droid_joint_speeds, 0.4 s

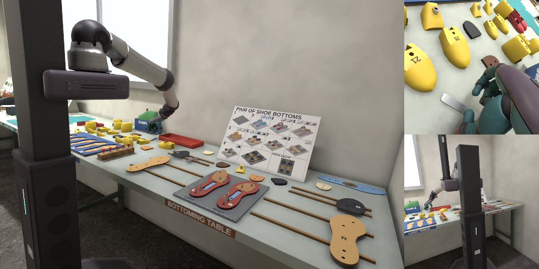R joints -4 108 75 31 -47 63 -94, 593 313 30, 0 0 -100, -39 92 0, 13, tips 17 27 106, 17 67 108, 7 44 74, -10 40 66, -21 39 60. Torso joints 853. Base. Camera -324 -771 378, 77 59 -23, 62 -78 7

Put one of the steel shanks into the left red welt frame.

[-0.05, 0.09, -0.01, -0.12, 0.02, -0.02, -0.10, 0.86, 0.000, 0.000, 0.000, 0.000, 0.000, 0.000, 0.000, 0.000, 0.000, 0.000, 0.000, 0.000, 0.000, 0.000, 0.000, 0.000, 0.000, 0.000, 0.000]
